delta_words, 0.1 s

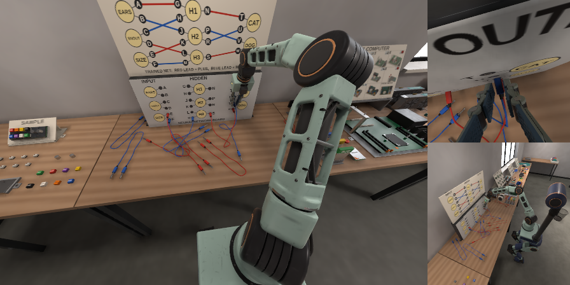R 121 442 719, -7 93 37, 99 1 16, 20. Base. Head -7 47. Camera 592, 0 74 68, 100 0 0

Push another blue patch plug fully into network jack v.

R down 1 near 3 tipaway 0 open 6 E500500
